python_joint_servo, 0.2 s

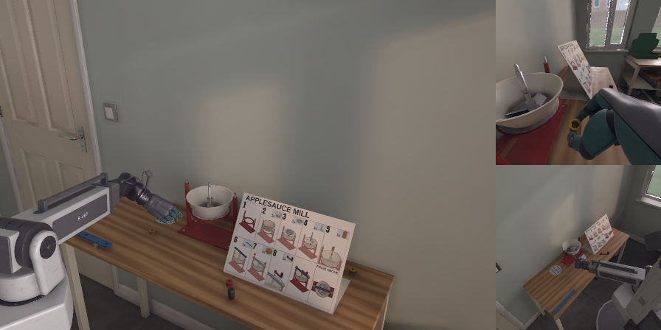R joints -41 79 42 -52 -73 142, 594 270 154, 59 17 -79, 27 -96 0, 2, tips 15 31 121, 16 62 122, 7 33 71, -8 28 64, -17 31 56. Torso joints 697. Base. Camera 26 -1021 995, 52 75 -41, 82 -57 1
arm.servo_j([-0.723, 1.387, 0.042, -0.913, -1.272, 2.482])
arm.gripper.move(0.002)
arm.move_thumb(0.015, 0.031, 0.121)
arm.move_index(0.016, 0.062, 0.122)
arm.move_middle(0.007, 0.033, 0.071)
arm.move_ring(-0.008, 0.028, 0.064)
arm.move_little(-0.017, 0.031, 0.056)
torso.move(0.697)
base.move(0.000, 0.000, 0.000)

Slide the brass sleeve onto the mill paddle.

arm.servo_j([-0.698, 1.485, 0.030, -0.888, -1.287, 2.364])
arm.gripper.move(0.000)
arm.move_thumb(0.016, 0.043, 0.117)
arm.move_index(0.017, 0.051, 0.119)
arm.move_middle(0.007, 0.032, 0.071)
arm.move_ring(-0.008, 0.029, 0.063)
arm.move_little(-0.016, 0.031, 0.057)
